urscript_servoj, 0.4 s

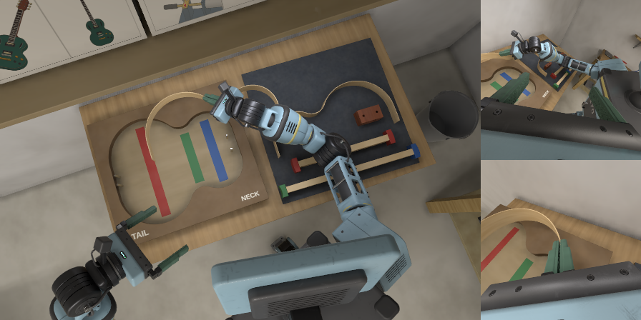R joints 73 33 -34 91 -142 64 16, 706 -243 149, 79 22 -58, 27 -96 1, 1. L joints 108 32 -32 96 -58 85 -4, 431 90 477, -10 -90 -42, -97 0 23, 110. Torso joints 439. Base. Camera 337 -48 1271, 12 -11 -99, -69 -73 0
servoj([1.2692, 0.5725, -0.5869, 1.5893, -2.4786, 1.1205, 0.2775]) # right
rq_move(253) # right
servoj([1.8788, 0.5664, -0.5585, 1.6816, -1.0093, 1.4908, -0.0763]) # left
rq_move(0) # left
set_torso([0.439])
set_base([0.000, 0.000, 0.0000])

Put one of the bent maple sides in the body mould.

servoj([1.3852, 0.3451, -0.6826, 1.3930, -2.6130, 1.1075, 0.3288]) # right
rq_move(255) # right
set_base([0.000, 0.000, -0.0001])
